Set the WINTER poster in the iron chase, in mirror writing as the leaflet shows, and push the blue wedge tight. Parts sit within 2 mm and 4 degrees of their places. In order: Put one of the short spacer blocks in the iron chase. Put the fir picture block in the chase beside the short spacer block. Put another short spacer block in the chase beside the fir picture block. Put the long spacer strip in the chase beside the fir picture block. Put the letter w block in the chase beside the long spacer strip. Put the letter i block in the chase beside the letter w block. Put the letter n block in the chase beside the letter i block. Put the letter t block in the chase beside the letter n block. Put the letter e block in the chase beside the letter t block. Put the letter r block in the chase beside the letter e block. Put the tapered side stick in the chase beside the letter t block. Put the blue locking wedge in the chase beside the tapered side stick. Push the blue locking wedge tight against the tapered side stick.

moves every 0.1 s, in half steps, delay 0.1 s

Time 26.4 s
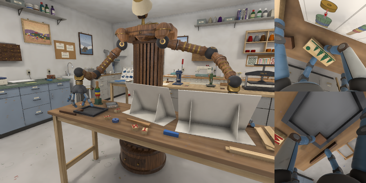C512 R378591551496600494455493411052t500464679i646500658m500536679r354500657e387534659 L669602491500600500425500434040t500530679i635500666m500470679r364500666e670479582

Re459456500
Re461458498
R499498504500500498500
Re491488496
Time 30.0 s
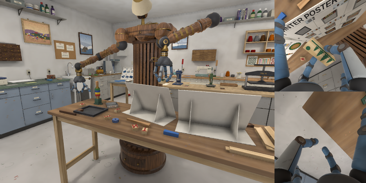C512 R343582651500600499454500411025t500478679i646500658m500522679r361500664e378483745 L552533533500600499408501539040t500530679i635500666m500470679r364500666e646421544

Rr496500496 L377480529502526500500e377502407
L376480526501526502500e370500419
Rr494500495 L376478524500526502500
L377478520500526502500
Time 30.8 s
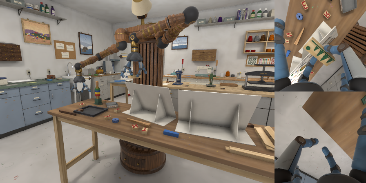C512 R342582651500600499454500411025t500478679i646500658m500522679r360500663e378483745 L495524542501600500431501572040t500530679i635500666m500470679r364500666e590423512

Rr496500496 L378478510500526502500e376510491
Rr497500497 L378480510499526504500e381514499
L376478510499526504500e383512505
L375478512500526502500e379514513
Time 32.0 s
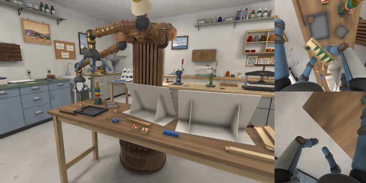C512 R342582651500600499454500411025t500478679i646500658m500522679r354500658e379482745 L411520548501600501490499599040t500530679i635500666m500470679r364500666e511436522

L456614501497534503500e449574530
Re497504495 L478624498499532506500e468578521
L494628499499528506500e482578514
L502630499499526504500e483580516
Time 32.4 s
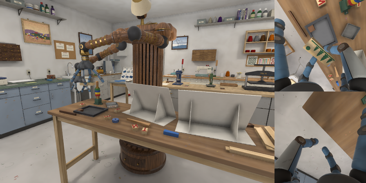C512 R342582651500600499454500411025t500478679i646500658m500522679r354500658e379483745 L399541548501600501514499599040t500530679i635500666m500470679r364500666e499451528

L507632498499526504500e487582517
L506626500499524504500e489578520
L504612499498522501500e485570527
L507594498498518501500e487560526
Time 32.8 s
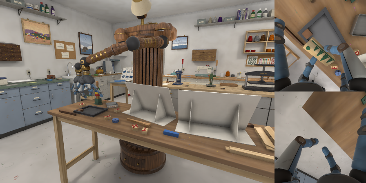C512 R343582651500600499454500411025t500478679i646500658m500522679r354500658e379483745 L398573548500600501536499593040t500530679i635500666m500470679r364500666e496468532

L507566498500514502500e491544520
L505538497499508504500
L506516500
hold
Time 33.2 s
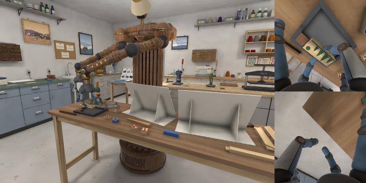C512 R342582651500600499454500411025t500478679i646500658m500522679r354500658e379482745 L398589548500600501546499589040t500530679i635500666m500470679r364500666e495478536

hold
L502496500500500500500
hold
hold
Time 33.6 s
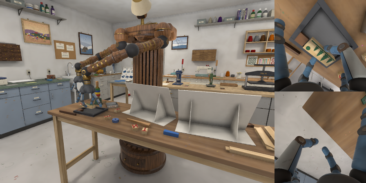C512 R343582651500600499454500411025t500478679i646500658m500522679r354500658e379482745 L399589548499600500546500589040t500530679i635500666m500470679r364500666e495478536

hold
L504498501
R506496500 L506498500
hold
hold
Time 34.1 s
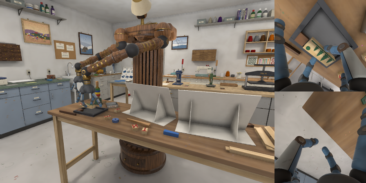C512 R343582651500600499454500411025t500478679i646500658m500522679r354500658e379482745 L399590548500600500546500589040t500530679i635500666m500470679r364500666e495478536

hold
L502520499
L503542497
L504550499500498500500m500504499
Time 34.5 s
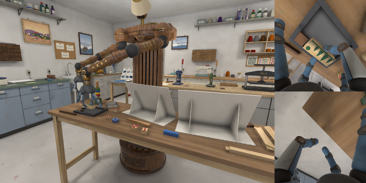C512 R343582651500600499454500411025t500478679i646500658m500522679r354500658e379482745 L399590548499600500546500589040t500530679i635500666m500470679r364500666e495479536

L502540500e486526523
L499524504i501500500e484514521
L495506505t500498499m500503499
Lt500499500i499500500m500501500
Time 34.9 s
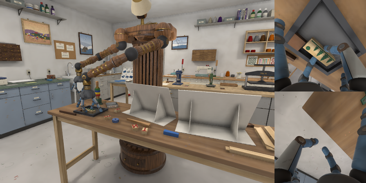C512 R343582651500600499454500411025t500478679i646500658m500522679r354500658e379482745 L399601547500600501545499589040t500530679i636500666m500470679r364500666e493485540

L501498502t500501500m500499500
Lt500501500m500498500
Lt500502500m500498500
Lt500503500i501500500m500497500
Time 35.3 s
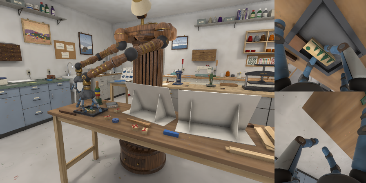C512 R343582651500600499454500411025t500478679i646500658m500522679r354500658e379482745 L398601548500600500545500589042t500531680i634500666m500469680r364500666e493485540

Lt500505500i503500499m500495500r498500499
Lt500503499i506500496m500496499r494500496
Li507500494r493500494
Li507500494r494500495
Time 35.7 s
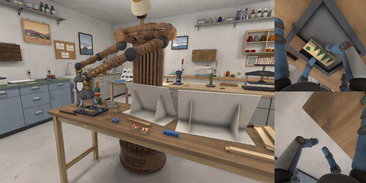C512 R343582651500600499454500411025t500478679i646500658m500522679r354500658e379482745 L398601548500600501545500589052t500536679i639500664m500464679r360500663e493485540

L502496500498500501500r496500496
L508490502486502507500i503500497r497500497
L512486501477502511500
L504490493483500508500i501500499
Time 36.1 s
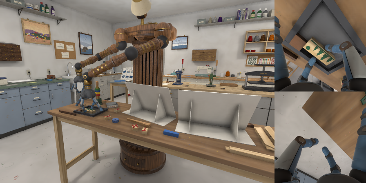C512 R343582651501600499454500411025t500478679i646500658m500522679r354500658e379482745 L398600548497600493546507589052t500536679i645500658m500464679r355500659e493483539

L492496483m500501500
L485498480
L485498480e483504518
L489498485
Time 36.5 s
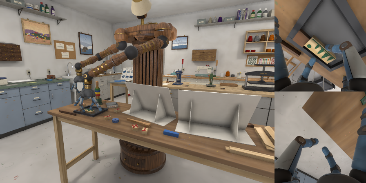C512 R343582651500600499454500411025t500478679i646500658m500522679r354500658e379482745 L396599544495599489545512588052t500536679i646500657m500464679r355500658e493482539

L494498490
L497498495
L499496496
L505498503
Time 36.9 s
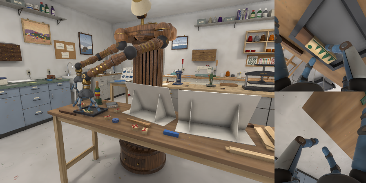C512 R343582651500600499454500411025t500478679i646500658m500522679r354500658e379482745 L394599542495599489545512588052t500536679i646500658m500465679r355500658e491482540

L510498511
L508498510
hold
hold
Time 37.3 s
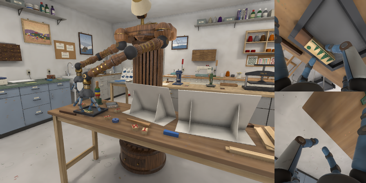C512 R343582651500600499454500411025t500478679i646500658m500522679r354500658e379482745 L395599543494599489545513588052t500536679i646500658m500465679r355500658e492482540

hold
L502474500502500499500
L502448499507502496500t500502500m500497500
L502418499507504496500e500458485
L504398499507506498500e506442477
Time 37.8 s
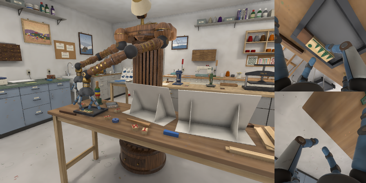C512 R343582651500600499454500411025t500478679i646500658m500522679r354500658e379482745 L395594543496600491546510588053t500536679i646500658m500464679r355500658e493479538

L504380499504510499500e506434475
L504372501500510498500e509432480
L501368502500510498500e503430486
L503370503500512498500e509428488
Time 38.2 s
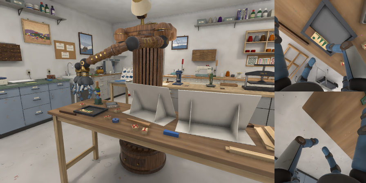C512 R343582651500600499454500411025t500478679i646500658m500522679r354500658e379482745 L395569543496600493552508585057t500538679i646500658m500462679r355500658e496464532

L512372501500512498500e514432485
L521372499500512498500e520434485
R504498499 L545380495502514499500e537436474
L568392492502516499500e558436465
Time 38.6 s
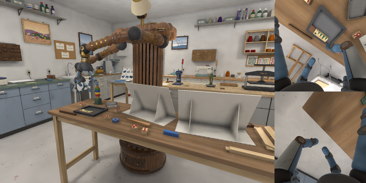C512 R343582651501600499454500411025t500478679i646500658m500522679r354500658e379482745 L397541543495600494559508580057t500538679i646500658m500462679r355500658e501448527

L593418491500516498500e579446458
L614442490500516498500e592456455
L625470488500514498500e602468456
L629492489502512499500e603484460
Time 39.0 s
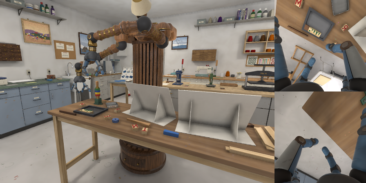C512 R343582650501600499454500411025t500478679i646500658m500522679r354500658e379482745 L416523541494600494569508572057t500538679i646500658m500462679r355500658e520434517

L631506488503512497500e606494465
L631512488501510496500e606496471
L629514487500510498500e611496477
L631514488502512499500e614498483
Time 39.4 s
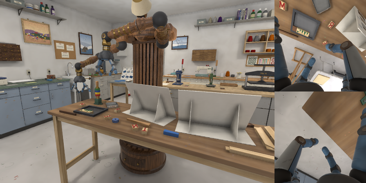C512 R343582650501600499454500411025t500478679i646500658m500522679r354500658e379483745 L444523539494600495575508566057t500538679i646500658m500462679r355500658e545431510

L633514488502512499500e614498492
L631514490500510498500e618498497
L631514488500510498500e620498506
L631514488500510498500e625502513
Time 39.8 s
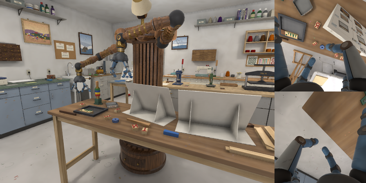C512 R343582650500600499454500411025t500478679i646500658m500522679r354500658e379483745 L468526537493600495580508559057t500538679i646500658m500462679r355500658e572429508

L629514487500510498500e627500522
L629514489500512498500e626496532
L629514489500512498500e627494543
L629514487500510498500e629494553
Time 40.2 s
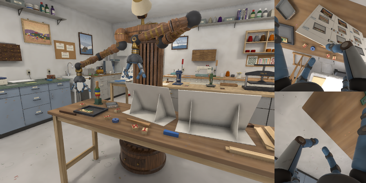C512 R343582650500600499454500411025t500478679i646500658m500522679r354500658e379483745 L500529534493600496586508551057t500538679i646500658m500462679r355500658e602429514

L630514485500510498500e626494565
L628514483500510498500e625494575
L629514481500510498500e617492585
L627514479500510498500e606488593
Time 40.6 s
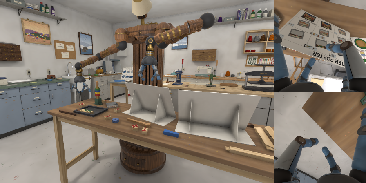C512 R343582650500600499454499411025t500478679i646500658m500522679r354500658e379483745 L528533532493600496590508544057t500538679i646500658m500462679r355500658e631428529

L626514476500510498500e595488596
L625514472500510498500e585488598
L625514470500510498500e574490599
L624514467498510500500e564492599
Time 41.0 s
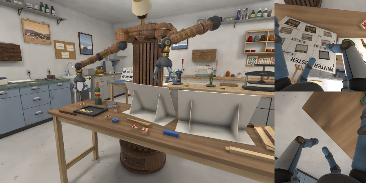C512 R343582651500600499454499411025t500478679i646500658m500522679r354500658e379483745 L556536526493600498593507536057t500538679i646500658m500462679r355500658e654425552

L623514463498512500500e552496589
L621514461500512498500e540496576
L620514458500510498500e531500566
L620512458499510498500e528506561
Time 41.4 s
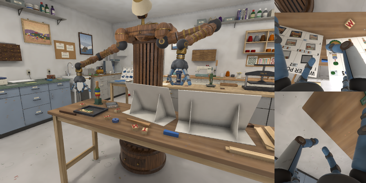C512 R343582651500600499454499411025t500478679i646500658m500522679r354500658e378483745 L583539519493600498596508527057t500538679i646500658m500462679r355500658e666424573

L620512458499510498500e522510551
L620514456499510498500e517510539
L620514456498510500500e506496524
L620514458498510500500e499480512
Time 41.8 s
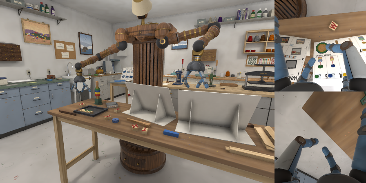C512 R343582650500600499454500411025t500478679i646500658m500522679r354500658e378483745 L610542509493600499598507519057t500538679i646500658m500462679r355500658e671427585

L618512458499512498500e498488501
L618512458499512498500e500500500
L618514458499510498500e503516497
L620512456499510498500e505530495
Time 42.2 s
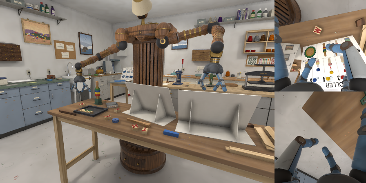C512 R343582650500600499454500411025t500478679i646500658m500522679r354500658e378483745 L633545501493600499599507511057t500538679i646500658m500462679r355500658e671425587

L620512458499510498500e506542491
L618514458499510498500e504546484
L618516458499512498500e500546477
L616520457499512498500e496552468
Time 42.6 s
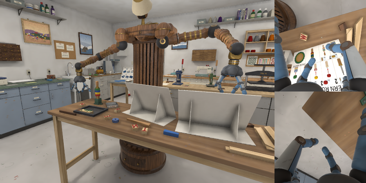C512 R343582650500600499454500411025t500478679i646500658m500522679r354500658e378483745 L663549491492600500600507502057t500538679i646500658m500462679r355500658e673434585

L610536458499512498500e490564456
L601556462499512498500e484570450
Re500500500 L580582471498512493500e482578450
L559600480497514489500e480578458
